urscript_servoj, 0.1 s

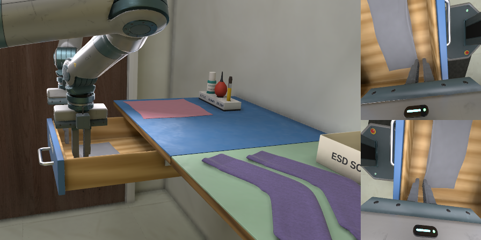R joints 105 28 -125 136 -103 56 18, 398 -106 741, 0 11 -99, 100 -1 0, 13. L joints 99 34 -118 136 -103 62 13, 398 105 741, 0 -11 -99, -100 1 0, 13. Torso joints 564. Base. Camera 256 -1054 1139, 40 88 -27, 92 -40 6
servoj([1.8306, 0.4850, -2.1732, 2.3692, -1.7927, 0.9809, 0.3224]) # right
rq_move(229) # right
servoj([1.7204, 0.5890, -2.0517, 2.3769, -1.8023, 1.0890, 0.2254]) # left
rq_move(229) # left
set_torso([0.564])
set_base([0.000, 0.000, 0.0000])

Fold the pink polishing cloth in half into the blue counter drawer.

servoj([1.9535, 0.5061, -2.1225, 2.3846, -1.6142, 0.9912, 0.2449]) # right
servoj([1.8413, 0.6058, -1.9998, 2.3925, -1.6333, 1.1048, 0.1724]) # left
set_torso([0.565])
set_base([0.000, 0.000, -0.0001])
